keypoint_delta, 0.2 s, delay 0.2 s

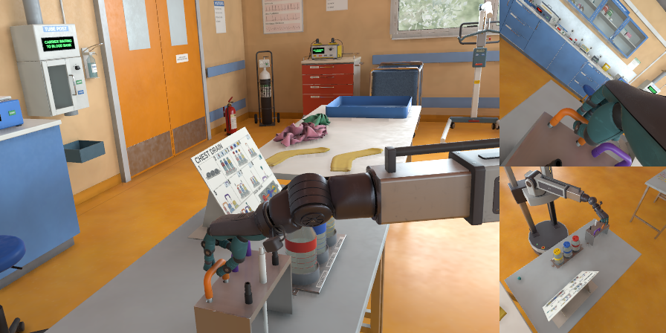R -85 418 721, -33 93 14, -85 -36 38, 9, tips 16 41 121, 21 65 123, 3 65 125, -9 32 78, -18 32 70. Base. Camera 1374, -2 30 95, 100 6 0

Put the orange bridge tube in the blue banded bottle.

R499427499493497504509503497t500506497i499495499m500497499r500500499l501500500 B500500500
